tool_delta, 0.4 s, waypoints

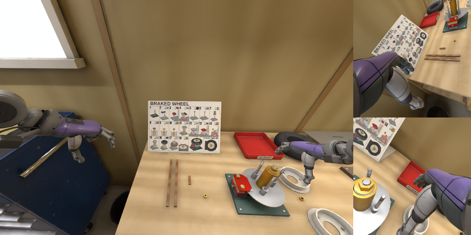R 441 400 285, 0 100 -2, -1 2 100, 96, tips 15 -19 119, 21 110 122, 4 111 122, -12 113 118. L -263 305 267, 0 100 0, -72 0 -69, 75, tips 15 -2 125, 24 -92 126, 7 -92 126, -10 -40 66. Base. Head 1 33. Camera 1373, 0 54 84, 100 0 0

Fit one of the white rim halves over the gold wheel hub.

R400526547499500501500t500501500i500502499m500502499r500500500 L500500500500500500499i500500500m500500500r500500499 B500500500 E501499
